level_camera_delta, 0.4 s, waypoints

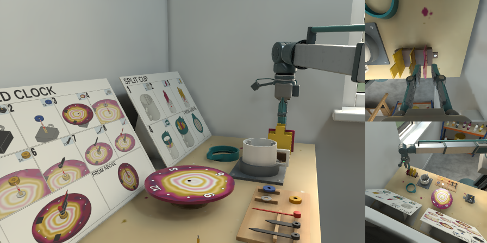R 328 209 973, 0 100 -1, 39 1 92, 24. Camera 312, 0 20 98, 100 1 0

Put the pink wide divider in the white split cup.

R500500500500501500476
